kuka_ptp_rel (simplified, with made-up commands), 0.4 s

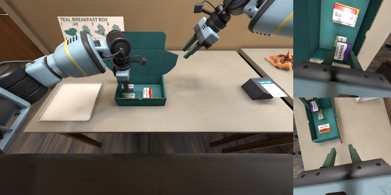R joints 137 38 -103 74 -57 70 -59, 636 -184 228, 12 47 -88, 99 -2 12, 40. L joints 110 24 -79 91 -98 98 -24, 535 97 103, -1 1 -100, -100 -1 1, 42. Torso joints 370. Base. Head 0 55. Camera 199 -1 480, 57 0 -82, 0 -100 0

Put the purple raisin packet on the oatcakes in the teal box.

R: PTP_REL {A1 0.00, A2 0.11, A3 0.01, A4 0.08, A5 0.01, A6 -0.01, A7 -0.04}
L: PTP_REL {A1 -4.89, A2 -1.36, A3 -2.86, A4 -3.91, A5 -4.41, A6 -5.52, A7 -2.25}
L: GRIP(39.6)
